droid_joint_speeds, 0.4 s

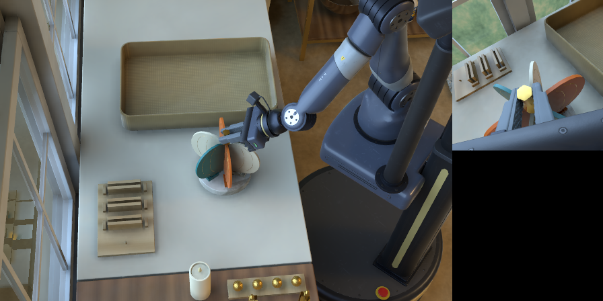R joints -69 25 115 -98 33 -52, 335 383 184, 72 38 -59, 46 -89 -1, 17. Torso joints 470. Base. Camera -282 1224 1673, 33 -45 -83, -79 -61 2

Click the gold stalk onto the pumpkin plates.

[0.01, -0.05, -0.01, 0.10, -0.03, -0.13, 0.71, 0.001, 0.000, 0.000, 0.000]
